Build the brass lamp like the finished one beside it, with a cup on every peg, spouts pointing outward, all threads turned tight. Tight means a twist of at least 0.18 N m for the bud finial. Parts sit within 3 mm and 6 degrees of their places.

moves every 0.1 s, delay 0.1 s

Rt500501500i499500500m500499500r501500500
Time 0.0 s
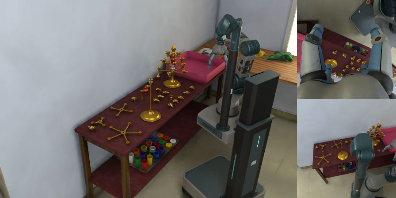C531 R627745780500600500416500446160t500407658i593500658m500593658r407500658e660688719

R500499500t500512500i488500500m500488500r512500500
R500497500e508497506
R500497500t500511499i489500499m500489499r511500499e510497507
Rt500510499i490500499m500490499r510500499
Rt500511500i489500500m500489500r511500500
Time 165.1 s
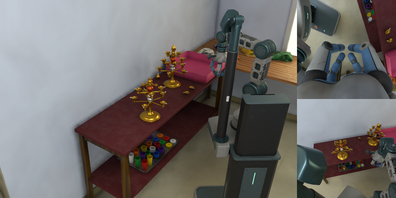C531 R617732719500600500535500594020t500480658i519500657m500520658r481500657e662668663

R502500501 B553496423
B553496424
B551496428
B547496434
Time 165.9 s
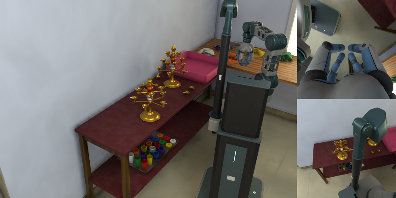C531 R669732760499600500569500572020t500480658i519500657m500520658r481500657e688668690

hold
R498500499 B502499505
B504499513
B508499520
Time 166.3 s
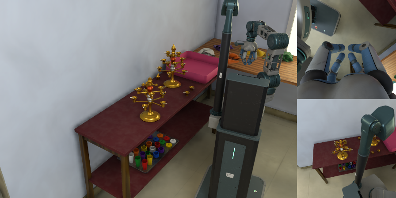C531 R674732763499600500572500570020t500480658i519500657m500520658r481500657e691668693

B511499527
B513499535
R499500500 B516499542
B519500549
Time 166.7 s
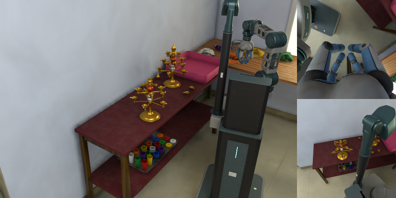C531 R669732768500600500567500574020t500480658i519500657m500520658r481500657e690668700

B521500557
B523500563
B526501569
B528501575
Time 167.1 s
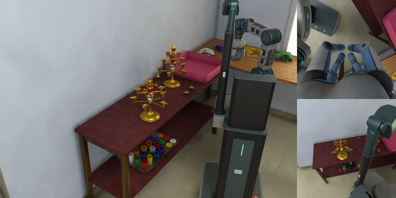C531 R654732779500600500554500584020t500480658i519500657m500520658r481500657e687668714

R499500501 B529502580
B531502583
B532503586
B533503587
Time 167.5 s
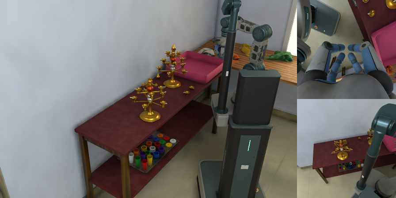C531 R636732788499600500537500593020t500480658i519500657m500520658r481500657e678668733

B533503588
B534503587
B534504587
B534504586
